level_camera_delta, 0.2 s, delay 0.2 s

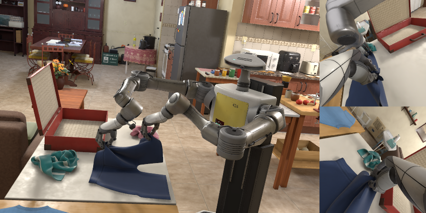R -191 635 1358, -5 98 19, -98 -1 -21, 1, tips 18 46 132, 24 63 135, 6 63 135, -11 59 131. L 13 568 1385, -3 97 24, 99 0 11, 0, tips 18 -47 133, 27 -61 136, 6 -59 136, -12 -52 132. Base. Camera 762, 3 29 96, 99 -11 0

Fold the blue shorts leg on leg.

R501498484502501501499t501513495i499490497m500495498r500500500 L503496474503500500500t501484494i496514495m500507496r500500500 B500500500
